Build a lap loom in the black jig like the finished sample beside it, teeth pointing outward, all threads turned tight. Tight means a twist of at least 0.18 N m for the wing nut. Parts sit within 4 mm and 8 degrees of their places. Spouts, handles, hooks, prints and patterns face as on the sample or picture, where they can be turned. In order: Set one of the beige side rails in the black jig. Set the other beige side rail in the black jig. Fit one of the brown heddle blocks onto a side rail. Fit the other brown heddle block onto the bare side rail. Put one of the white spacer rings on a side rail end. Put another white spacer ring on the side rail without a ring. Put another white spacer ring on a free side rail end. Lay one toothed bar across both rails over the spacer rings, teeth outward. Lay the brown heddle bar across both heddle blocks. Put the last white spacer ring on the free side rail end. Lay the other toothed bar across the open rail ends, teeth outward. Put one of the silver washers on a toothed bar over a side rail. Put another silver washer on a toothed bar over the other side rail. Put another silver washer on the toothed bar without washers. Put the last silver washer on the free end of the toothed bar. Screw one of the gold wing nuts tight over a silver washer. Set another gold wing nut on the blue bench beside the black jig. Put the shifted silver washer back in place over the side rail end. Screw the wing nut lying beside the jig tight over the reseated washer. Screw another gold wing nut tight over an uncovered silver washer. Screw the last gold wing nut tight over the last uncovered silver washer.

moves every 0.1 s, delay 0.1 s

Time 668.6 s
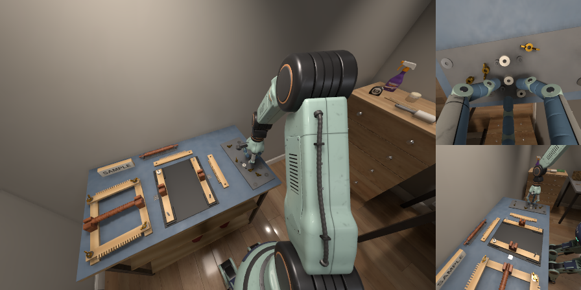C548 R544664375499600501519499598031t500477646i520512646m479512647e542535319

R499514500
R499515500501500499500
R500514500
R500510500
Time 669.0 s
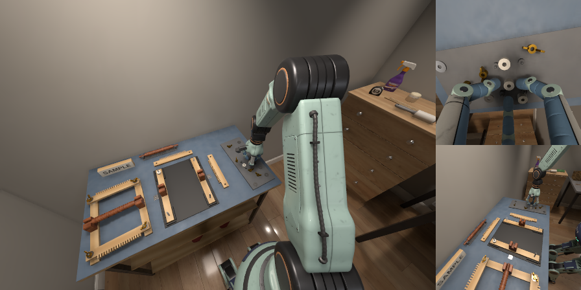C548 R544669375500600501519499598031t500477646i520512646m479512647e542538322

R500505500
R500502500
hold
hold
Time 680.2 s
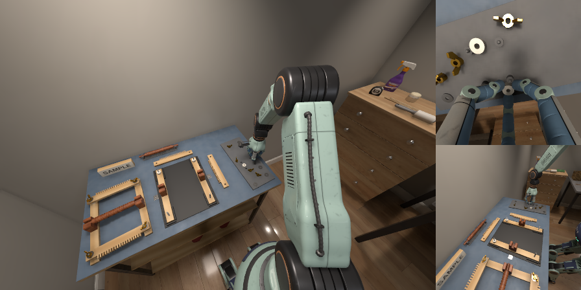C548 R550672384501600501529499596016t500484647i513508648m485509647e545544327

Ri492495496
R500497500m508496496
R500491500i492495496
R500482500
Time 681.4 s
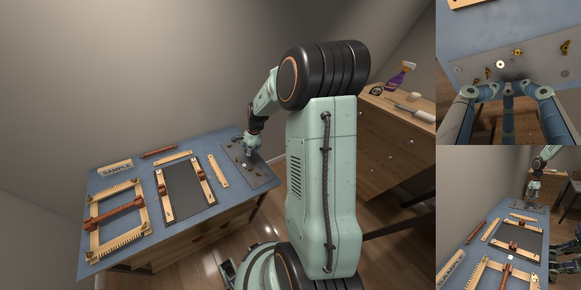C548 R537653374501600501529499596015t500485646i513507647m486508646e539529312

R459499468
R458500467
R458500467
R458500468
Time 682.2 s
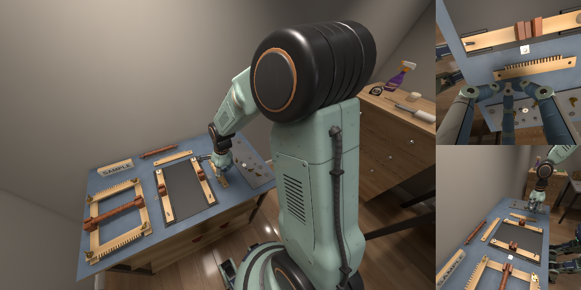C548 R501652346501600501529499596015t500485646i513507647m486508646e525522297

R459500468
R459500468
R459500468
R458500468
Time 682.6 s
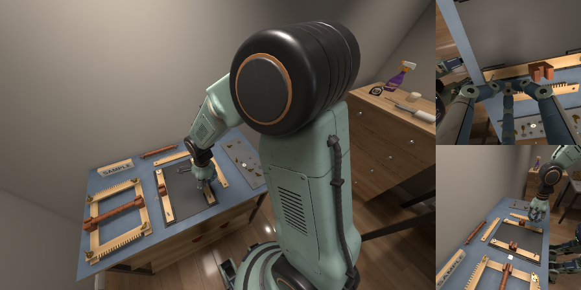C548 R483652332501600501529499596015t500485646i513507647m486508646e518521292

R458500468
R459500468
R459500468
R460501469500500501500
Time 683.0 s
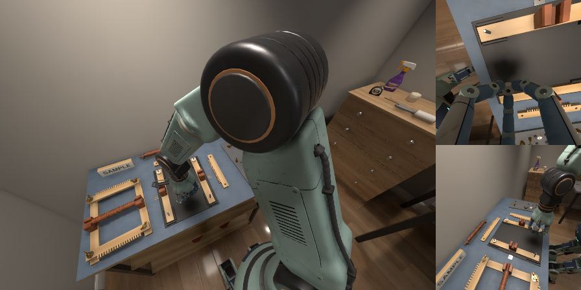C548 R465652318500600501529499596015t500485646i513507647m486508646e510522288

R463503472
R471506478
R482509487
R492509493
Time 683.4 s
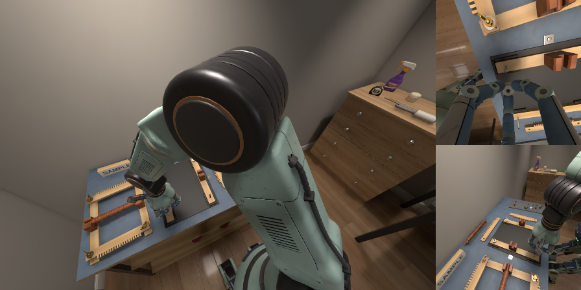C548 R449654306500600501530499596015t500485646i513507647m486508646e502525284

R498505498
R500501500
R500500500
hold
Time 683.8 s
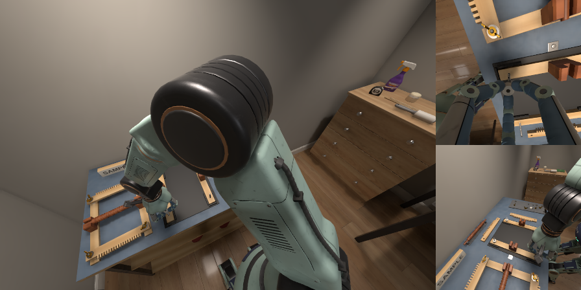C548 R447656304500600501529499596015t500485646i513507647m486508646e499527284

R500503500
R499507501
R499510502499500501500
R499511502
R501511501500500500500
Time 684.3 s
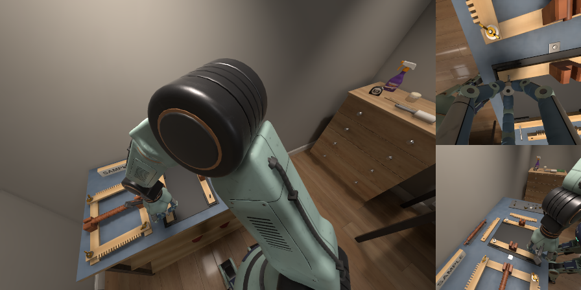C548 R446658305499600500529500596015t500485646i513507647m486508646e498528285

R500511500
R500511500
R500511500
R500510500
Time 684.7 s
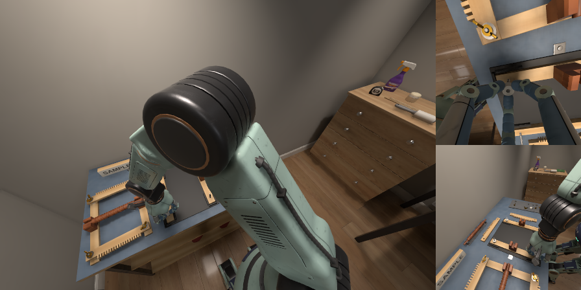C548 R447663305499600500529500596015t500485646i513507647m486508646e495531286

R500510500
R500510500
R500510500
R500508500
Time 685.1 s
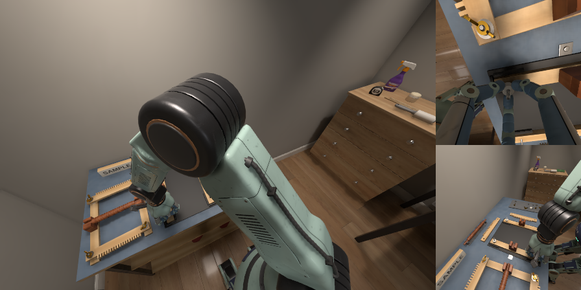C548 R447668305499600500529500596015t500485646i513507647m486508646e492533288

hold
hold
hold
Rt500504498i494496496m505496497
Rt500501499i498499499m502499499
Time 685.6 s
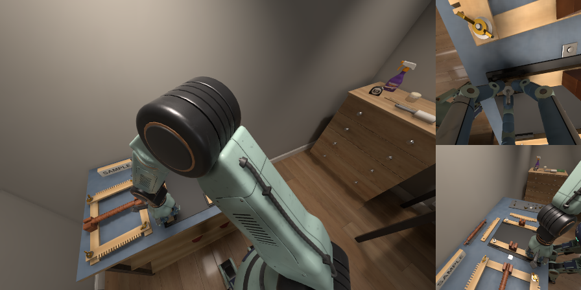C548 R446670305499600500529500596015t500485646i513507647m486508646e491535288

Rt500499500i501501500m499501500
Rt500497500i503502500m497502500
Rt500495500i504502500m496503500
Rt500483500i517510500m485509500
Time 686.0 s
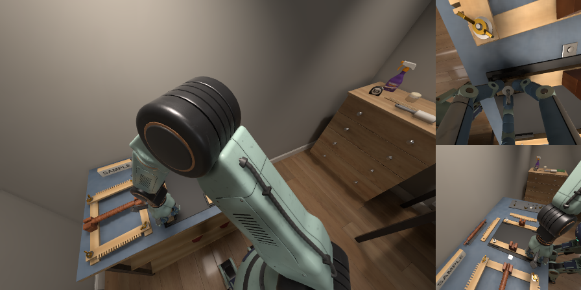C548 R447670305499600500529500596018t500483646i514508647m484509646e491534288

Rt500479500i520512500m482510500
Ri518511499m486508500
Ri513508499
Ri506503499
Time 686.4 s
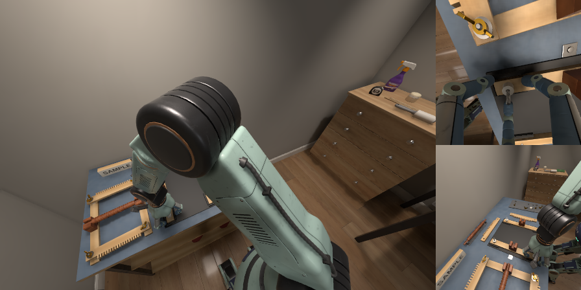C548 R447670305499600500529500596057t500463646i531518647m469518646e491534288

R500499500i501500500
R500493500i498499501
R500486500
R500478500
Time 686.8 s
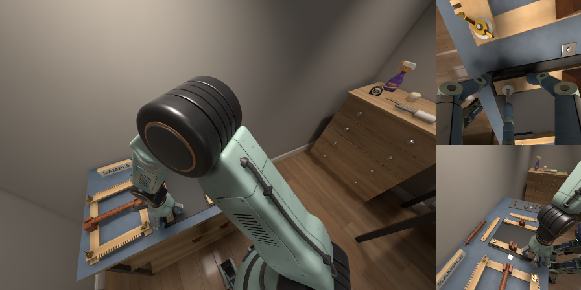C548 R447669305499600500529500596064t500461646i536521646m466519646e492534288

R500472502
R499474509500498500500
R497480518500495500500
R495487531500492500500
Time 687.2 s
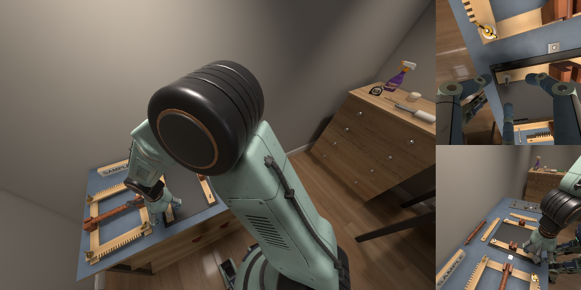C548 R446658307499600500528500596063t500461646i535520647m466519646e498528286

R493492542500489499500
R493497548500488499500
R492499550500488500500
R493500550500488500500
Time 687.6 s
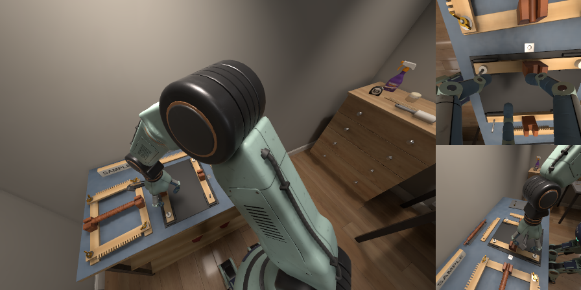C548 R444654323499600500514500599063t500461646i535520647m466519646e498531292

R493500549501488500500
R493500549501487500500
R492500549501487500500
R492501550501488500500
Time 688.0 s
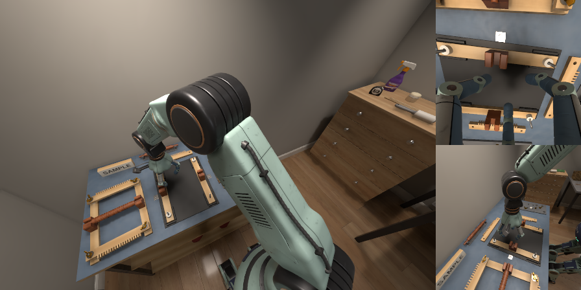C548 R441654345500600500495500600063t500461646i535520647m466519646e496539301

R492501550501488500500
R493501549500488500500
R493502549500488501500
R493507548501488501500
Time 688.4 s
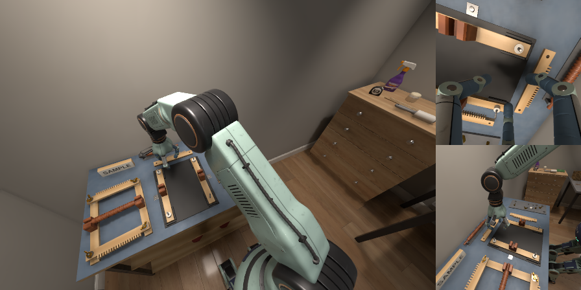C548 R438654366500600500477500597063t500461646i535520647m466519646e493552312

R493512545501489500500
R494519536501491500500
R496523525501494500500
R497521512501497501500
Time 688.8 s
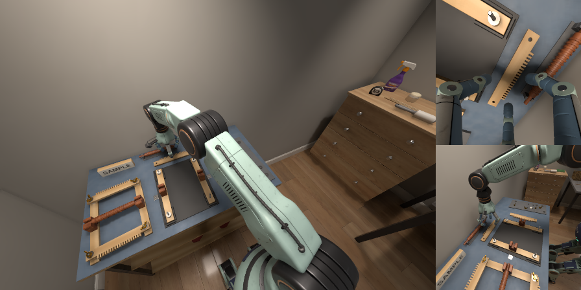C548 R435659385500600500461500592063t500461646i535520647m466520646e490572322

R498516504
R499509501
R500503500501500500500
hold
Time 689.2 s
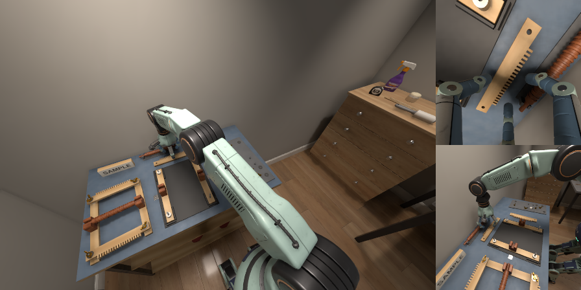C548 R434666388499600500459499591063t500461646i535520647m466519646e489580324

hold
R500505500
R500510500
R500514499
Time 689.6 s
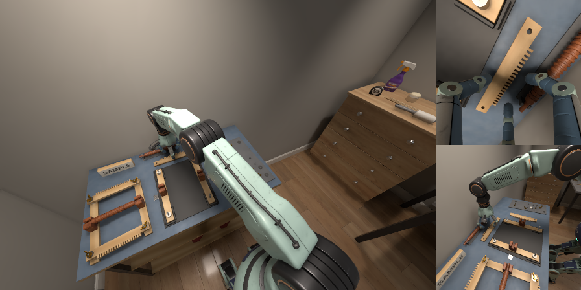C548 R434667388499600501459499591063t500461646i535520647m466519646e489580324

R500515499
R500514499
R500510500
R500505500
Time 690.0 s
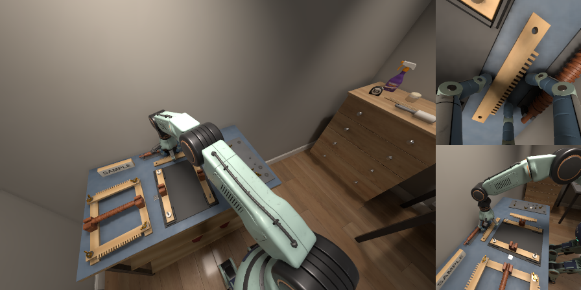C548 R434673388500600501459499591063t500461646i535520647m466519646e488583324

hold
hold
Rt500504501i495497500m504498501
hold
Rt500505500m504498500
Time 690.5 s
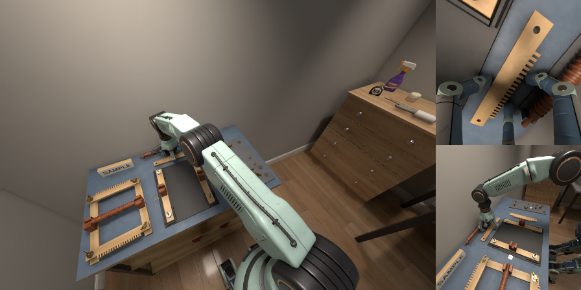C548 R434674388499600501459499591062t500461646i534520647m467519646e488583324

Rt500506500i495497500m505497500
Rt500506500i495497500m505497500
Rt500501500
Ri495496499m500499499
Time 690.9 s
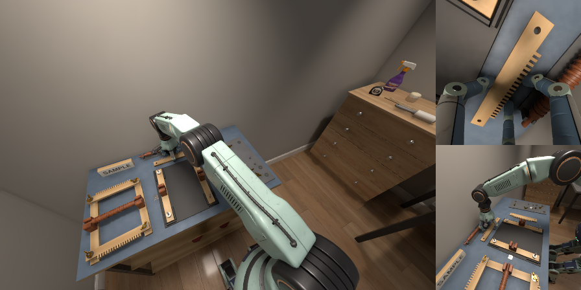C548 R434674388499600501459499591051t500466647i529517647m472517647e488583324

Rt500504499i498498499m502498499
Rt500509498i495496498m506495498
Rt500513497i492494497m510493497
hold
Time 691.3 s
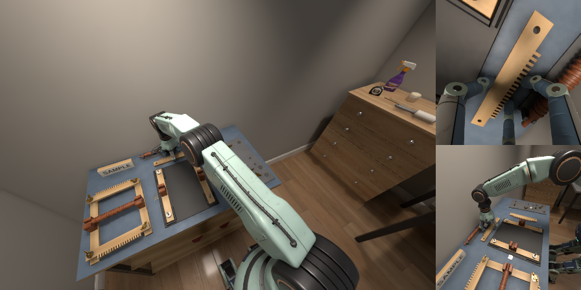C548 R434674388499600501459499591047t500466647i525516646m474517646e488583324

R500496500i493493497m507493497
R500489500i496492498m504492498
R501481499i494493497m506493497
R502474497
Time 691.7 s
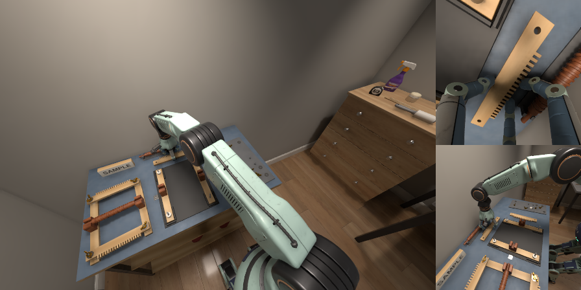C548 R435671387499600501459499591043t500467647i522516646m478516646e488582324

R504468493
R506466488
R509473482
R511483477
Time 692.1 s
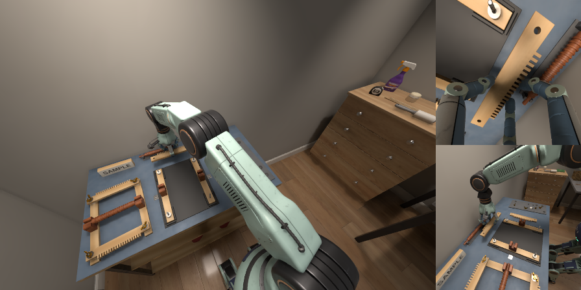C548 R437658384499600501459498591041t500467647i521516645m479516645e490570321

R513493474
R514499473
R511503479i497493498m503493498
R506505487
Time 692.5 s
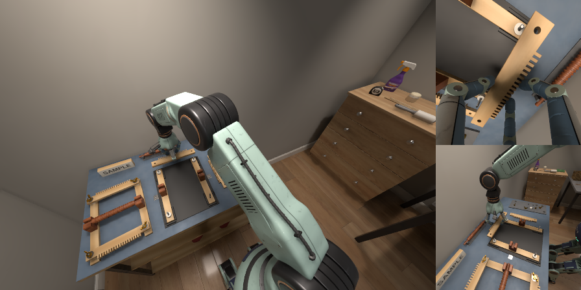C548 R442656373499600501459498591041t500467647i521516645m479516645e494555316

R503505495
R501502499
hold
hold
R499503500498500499500
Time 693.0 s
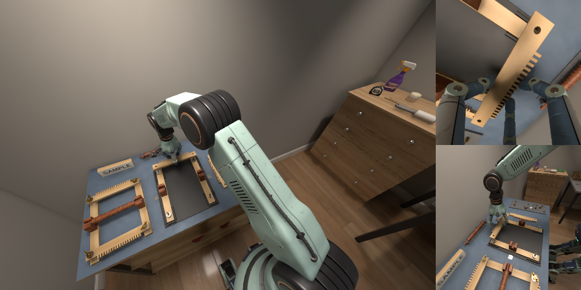C548 R443657370499600501459499591041t500467647i521516645m479516645e495552314

R499507500496500499500
R499509500497500499500
R500509500
R500509499
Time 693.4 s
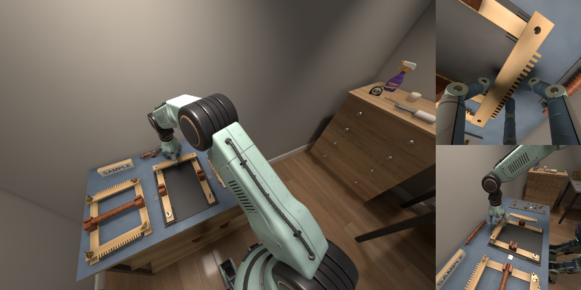C548 R443660370501600497459503591041t500467647i521516645m479516645e494556316

R500510500
R500509500i498492498m502492498
R500509500
R500509500
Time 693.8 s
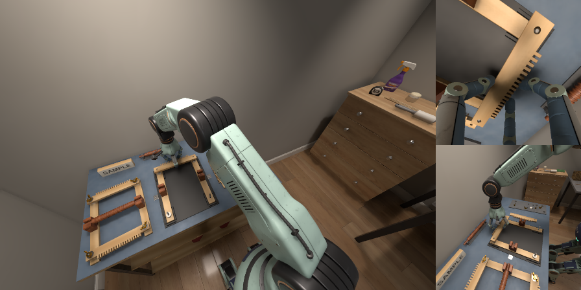C548 R443664370501600497459503591041t500467647i521516645m479516645e493558317

R500508500
R500504500
hold
hold
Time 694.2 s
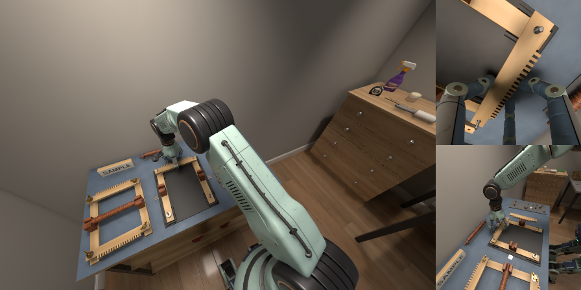C548 R443667370501600497459503591041t500467648i521516645m479515645e493559317

R500501500t500506498i499496499m501496499
Rt500500499i499500500m501500500
R500500500t500498500i502501500m498501500
Rt500496500i504502500m496502500
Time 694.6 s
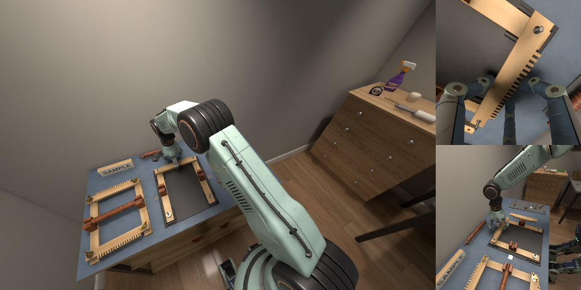C548 R443667370501600497459503591042t500466647i521516645m479516645e492559317

Rt500493500i510504501m490504501
Ri511503501m489504501
Rt500498499m491502501
Rt500502500
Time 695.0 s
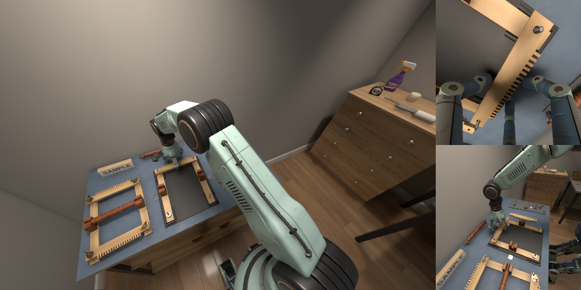C548 R443667370501600497459503591057t500459647i529519646m471519646e492559317

R500497500t500502500
R500491500
R499485501
R496482503501500501500
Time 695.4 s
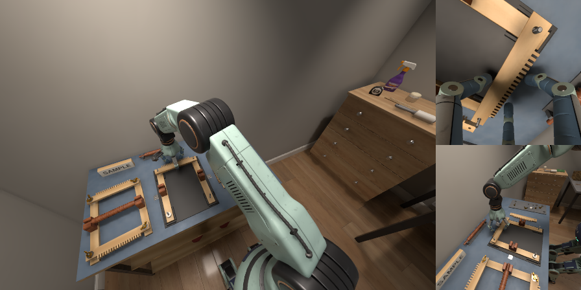C548 R443665370501600497459503591062t500460647i533520646m467520646e493558317

R489482509503500503500
R480485517506500505500
R472491524509500506500
R467496527511500508500
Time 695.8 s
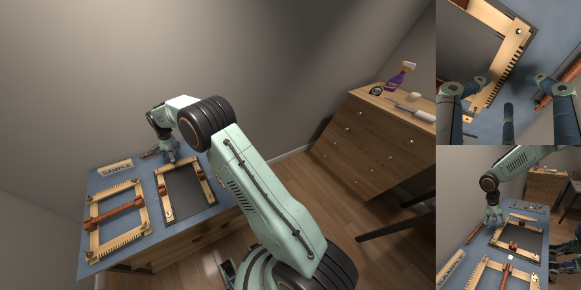C548 R438658374497600502459497591062t500460647i533520646m467520646e493557316

R465499529512500509500
R465500529512500509500
R468504527511499508500
R472509524510499508500
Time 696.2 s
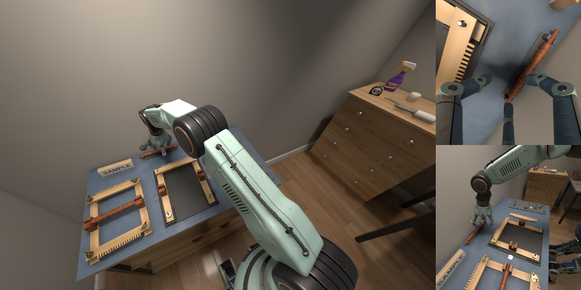C548 R423656387485597518460478589062t500460647i533520646m467520646e489565317

R479512518508500506500
R488513510
R495511504502500502500
hold
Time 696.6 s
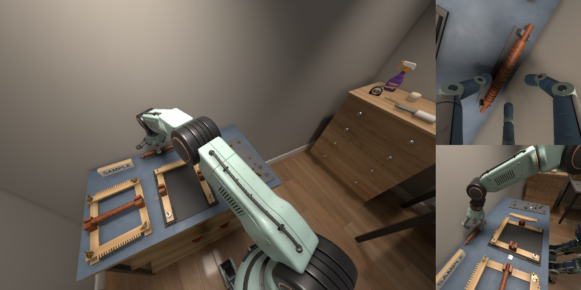C548 R414661395478594528462466586062t500460647i533520646m467520646e485574319

hold
hold
Rt500506500i497498501m504498501
hold
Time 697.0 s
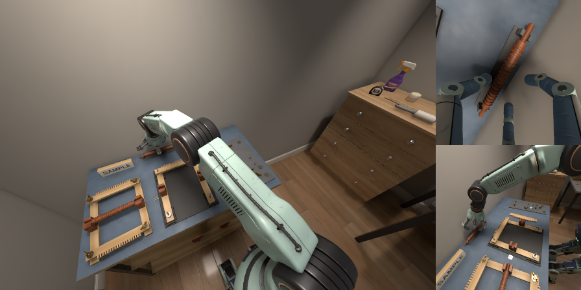C548 R414662395477593528462464586062t500461647i533520646m467520646e485574319

Rt500506499i497497500m504497500
Rt500505500i496497500m505497500
Rt500504500i495497500
Rt500503499i496498499m504498499
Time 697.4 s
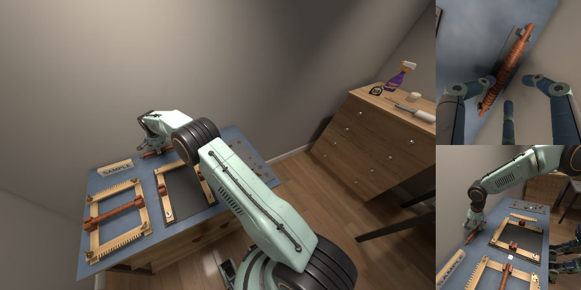C548 R414662395477593528462464586049t500468647i529517647m472516647e485574319

Rt500501500i498499500m502499500
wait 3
R499503501
R499508503501500500500
R499512503
